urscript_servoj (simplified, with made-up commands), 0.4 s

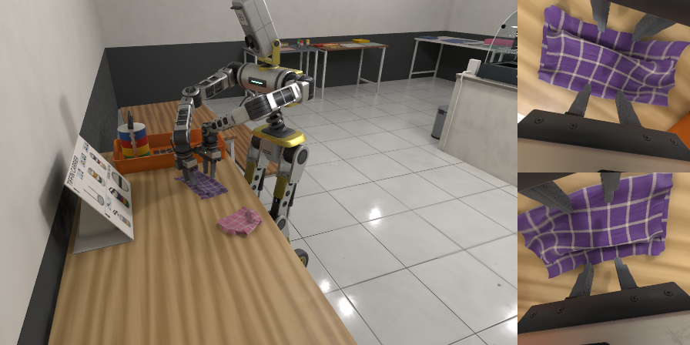R joints 78 0 -102 48 92 -75 -129, 519 -7 42, -7 0 -100, 5 100 0, 39. L joints 89 8 -118 91 80 -61 85, 417 -2 42, 12 0 -99, -4 -100 -1, 45. Torso joints 450. Base. Camera 1171 1106 760, -61 -63 -48, -72 70 0
right: servoj([1.3541, 0.0021, -1.7818, 0.8363, 1.6077, -1.3150, -2.2493])
right: rq_move(165)
left: servoj([1.5492, 0.1430, -2.0665, 1.5955, 1.3983, -1.0648, 1.4881])
left: rq_move(151)
set_torso([0.450])
set_base([0.000, 0.000, 0.0000])

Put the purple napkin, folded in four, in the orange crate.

right: servoj([1.3112, 0.0314, -1.7948, 0.8703, 1.5760, -1.2734, -2.2436])
right: rq_move(153)
left: servoj([1.4966, 0.1123, -2.0864, 1.5673, 1.3510, -1.0446, 1.5297])
